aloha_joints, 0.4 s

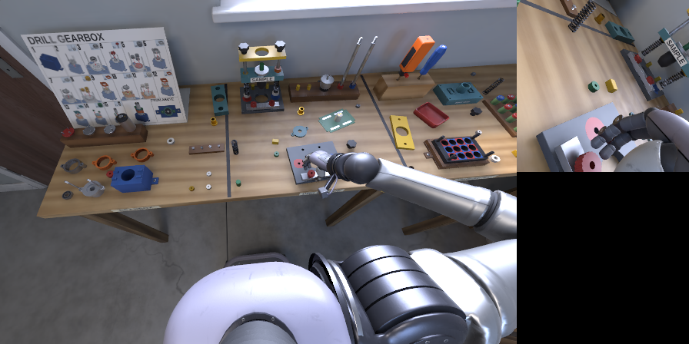R joints 142 90 12 135 47 40 -141, 384 -206 44, 0 0 -100, 92 39 0, 35, tips 12 15 105, 20 63 105, 5 63 105, -8 34 55. Torso joints 812. Base. Head -6 63. Camera 113 -9 615, 45 -4 -89, -10 -99 0
[2.471, 1.574, 0.212, 2.353, 0.822, 0.699, -2.464, 0.43, 0.012, 0.015, 0.105, 0.020, 0.063, 0.105, 0.005, 0.063, 0.105, -0.008, 0.034, 0.055, 0.812, 0.000, 0.000, 0.000, -0.100, 1.098]

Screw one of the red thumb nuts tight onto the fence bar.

[2.470, 1.571, 0.212, 2.352, 0.822, 0.698, -2.463, 0.24, 0.012, 0.022, 0.104, 0.020, 0.053, 0.105, 0.005, 0.057, 0.105, -0.008, 0.034, 0.056, 0.812, 0.000, 0.000, 0.000, -0.099, 1.096]
